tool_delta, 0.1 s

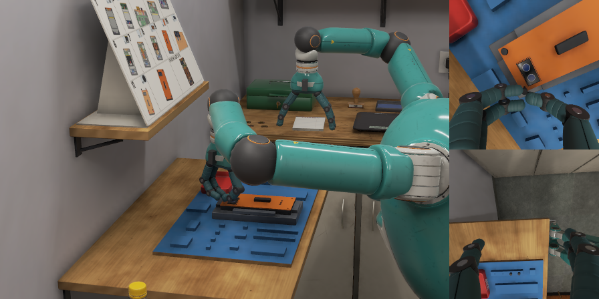R 217 572 2025, 0 100 1, 97 1 -24, 126, tips 0 -75 146, 12 74 147, -12 74 147. L -20 649 1644, -4 100 4, 72 5 -69, 1, tips 0 11 130, 12 -10 131, -12 -6 129. Base. Camera 1602, -1 30 95, 100 2 0

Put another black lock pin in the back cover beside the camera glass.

Rt500500500i500500500m500500500 L500500500500500500499t500497498i500504498m500499501 B500500500
